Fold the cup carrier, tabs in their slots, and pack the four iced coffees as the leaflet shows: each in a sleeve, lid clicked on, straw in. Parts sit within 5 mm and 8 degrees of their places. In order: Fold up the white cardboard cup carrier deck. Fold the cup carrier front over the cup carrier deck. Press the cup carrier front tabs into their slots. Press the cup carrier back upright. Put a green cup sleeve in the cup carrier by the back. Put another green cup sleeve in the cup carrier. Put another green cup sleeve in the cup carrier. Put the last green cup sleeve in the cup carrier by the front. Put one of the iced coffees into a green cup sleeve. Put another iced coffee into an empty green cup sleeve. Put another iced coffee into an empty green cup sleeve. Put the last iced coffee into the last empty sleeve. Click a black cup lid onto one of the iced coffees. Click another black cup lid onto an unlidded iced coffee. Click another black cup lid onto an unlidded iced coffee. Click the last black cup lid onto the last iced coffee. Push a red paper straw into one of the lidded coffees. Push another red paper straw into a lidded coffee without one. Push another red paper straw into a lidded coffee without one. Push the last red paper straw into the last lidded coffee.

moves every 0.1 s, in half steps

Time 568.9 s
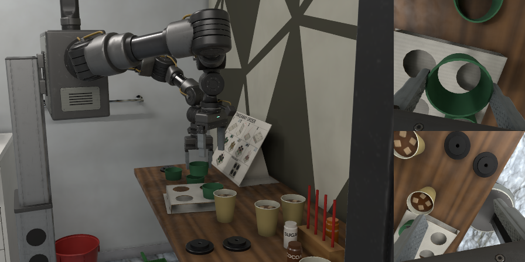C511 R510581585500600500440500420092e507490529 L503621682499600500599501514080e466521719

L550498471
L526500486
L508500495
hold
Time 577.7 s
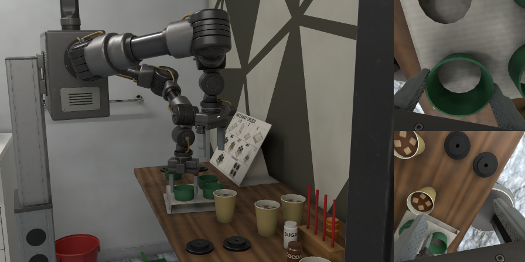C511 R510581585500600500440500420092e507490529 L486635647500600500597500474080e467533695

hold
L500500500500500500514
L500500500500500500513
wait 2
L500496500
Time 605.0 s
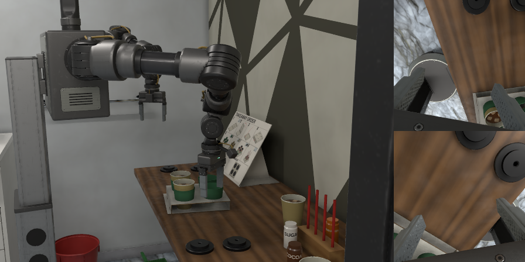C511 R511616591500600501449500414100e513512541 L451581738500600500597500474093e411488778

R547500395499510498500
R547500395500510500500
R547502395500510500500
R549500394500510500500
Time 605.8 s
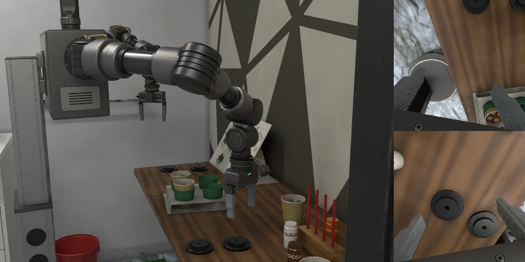C511 R529616551500600501438501422100e497511511 L451581738500600500597500474093e411488778

R548498396500510500500
R547500395500508500500
R547500395500508500500
R547500395497508499500
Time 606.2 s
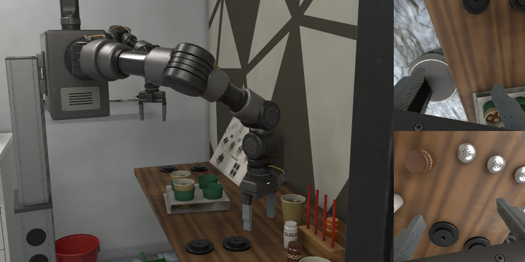C511 R540616527500600501433501426100e494511506 L451581738500600500597500474093e411488778

R546500400497506499500
R539500416499504498500
R528500440
R515500467
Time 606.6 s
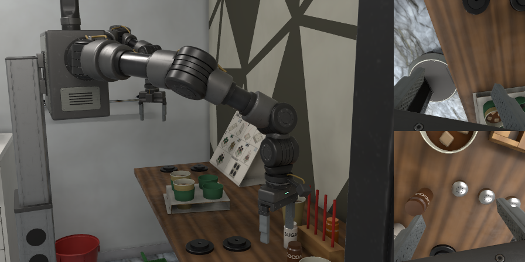C511 R548616509500600501430501428100e495513508 L451581738500600500597500474093e411488778

R504500488
R502498499
hold
R500498500500502500500
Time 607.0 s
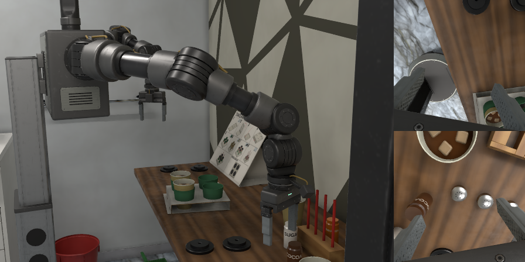C511 R549616508501600501430501428100e496514509 L451581738500600500597500474093e411488778

R500500500 B503500498
B514500492
B528500483
B541499475
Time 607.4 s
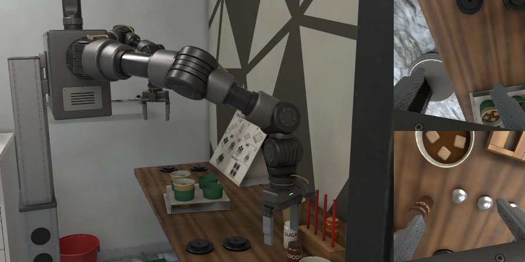C511 R550615506501600501429501430100e498514508 L455580738500600500596500473093e420488779

R509508504 B551499468
R506506499 B558498465
B559498464
L498498497 B558498465
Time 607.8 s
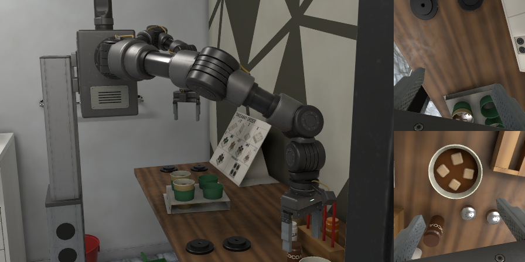C511 R561616497500600500421500438100e508514504 L493581738499600500593500462093e458488782

B551499470
B543499475
R497498502 B530499481
R498498504 L494498501 B515500490
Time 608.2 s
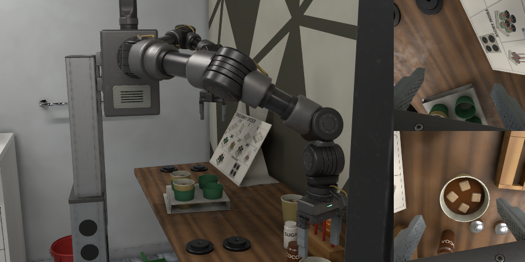C511 R569616489500600501417500445100e516514501 L520581735499600500589501455093e488488781

hold
R491492501
hold
hold
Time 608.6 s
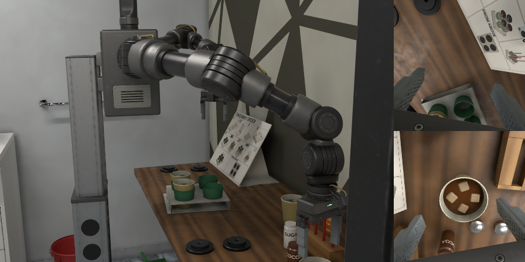C511 R568615489501600501416501445100e517514501 L519580735500600500589500455093e489488782

hold
hold
L500500500
hold
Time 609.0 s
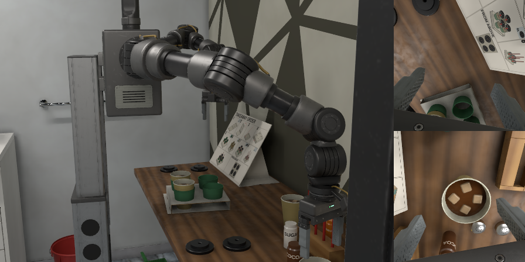C511 R569616489500600501417501445100e517514501 L520581735499600500589500455093e489488782

hold
hold
R496520498
R491538494498500501500
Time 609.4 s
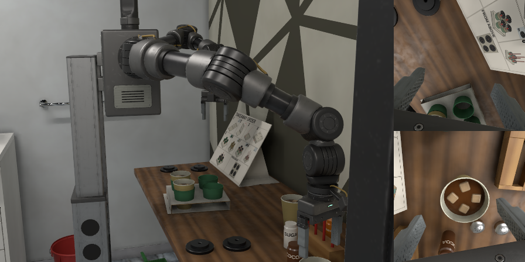C511 R568617489501600501417501445100e517514501 L520581735500600500589500455093e489488782

R490546495
R493542497
R496538498
R497534499
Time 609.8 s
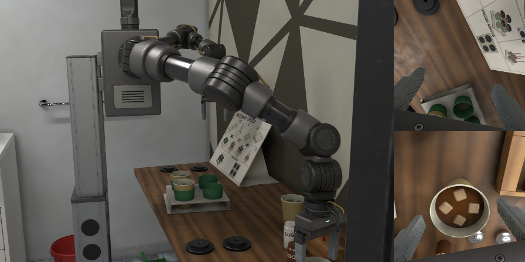C511 R567626488500600500416500445100e518520503 L520581735500600500589500455093e489488782

R500522500
hold
hold
R499498498500500500470
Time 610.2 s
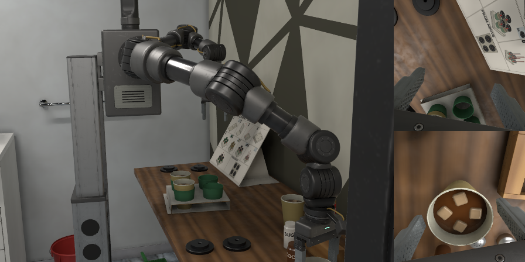C511 R567629488500600500417500445100e519522504 L520581735500600500589500455093e489488782

hold
R500500500
hold
hold
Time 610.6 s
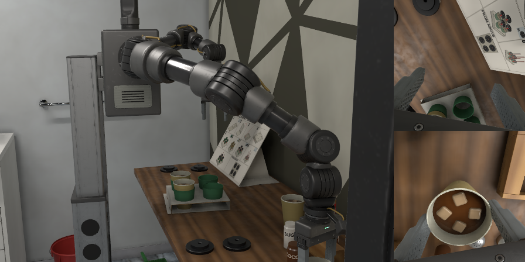C511 R567629488500600500417500445079e519522504 L520581735500600500589500455093e489488782

hold
hold
hold
R499474503
R498444508
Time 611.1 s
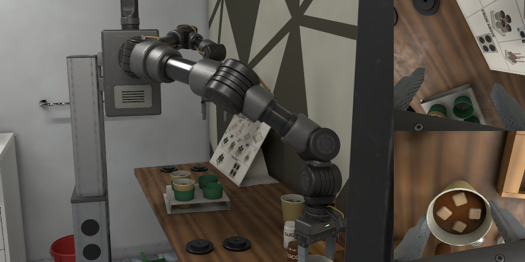C511 R567626488500600500417500445079e518521503 L520581735500600500589500455093e489488782

R495418527
R491410550
R489416576
R488432593
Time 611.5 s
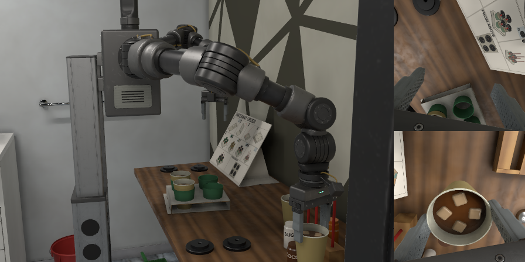C511 R565609499500600499417500445079e512511498 L520581735500600500589500455093e489488782

R487450603e494470494
R486460606
R485468611
R481472613
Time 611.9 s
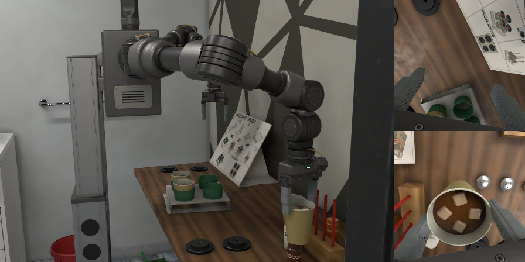C511 R563602518500600499417500445079e512506497 L520581735500600500589500455093e489488782

R481478613
R482482615
R484488614
R484488614e552492545 Le500498500
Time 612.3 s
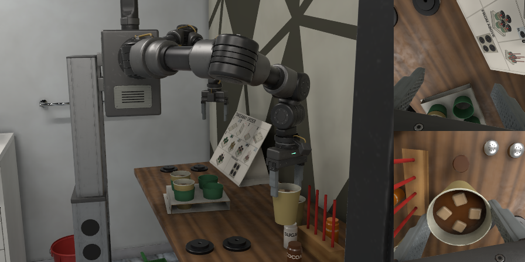C511 R559599541500600500416500445079e519505503 L520581735500600500589500455093e489488782

R484490614e556488552
R482492615
R481494613
R482496615
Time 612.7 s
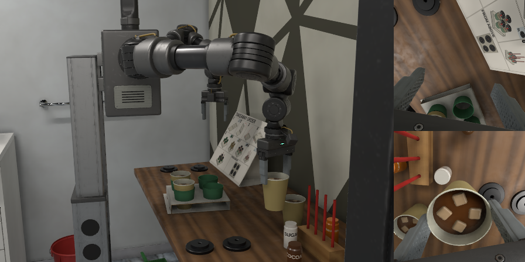C511 R556597567500600500416500445079e531504515 L520581735500600500589500455093e489488781

R484496614e559498583
R482498615e561482597
R483496612e555484598
R482496615e550490606
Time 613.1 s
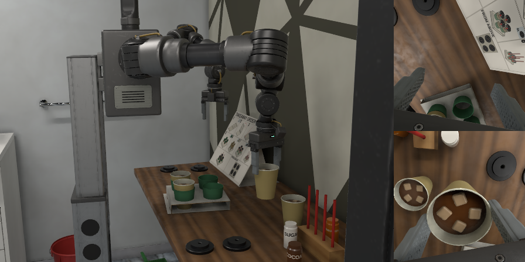C511 R552597590500600500416500445079e543502533 L520581735500600500589500455093e489488781

R481500613e543502605
R482498615e538500609
R484498614
R481498613
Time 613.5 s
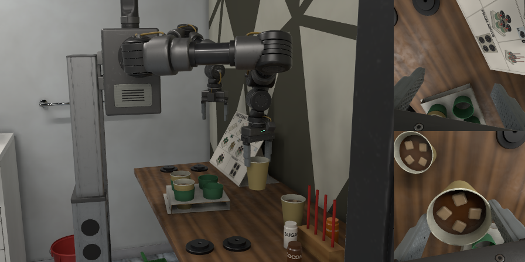C511 R550597610500600500417500445079e551503555 L520581735500600500589500455093e489488781

R483498612
R484496609e509500608
R485498590e501488596
R488498567e497480575
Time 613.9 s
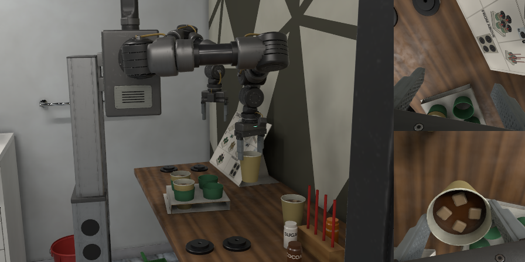C511 R546597633500600499416500445079e553503577 L520581735500600500589500455093e489488781

R494496535e499482536
R497498511e498492515
hold
hold
